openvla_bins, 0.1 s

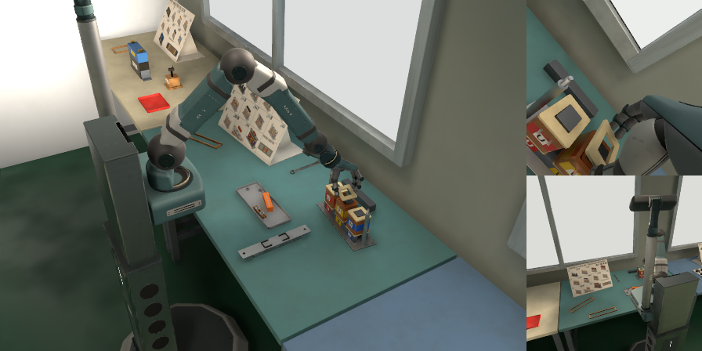R 283 50 1632, 10 91 41, 91 -25 32, 52, tips 16 13 125, 24 82 125, 7 78 125. Base. Camera 1994, -1 -81 -59

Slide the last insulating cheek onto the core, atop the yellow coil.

129 129 128 128 128 128 100 128 128 128 128 128 128 128 128 128 128 128 128
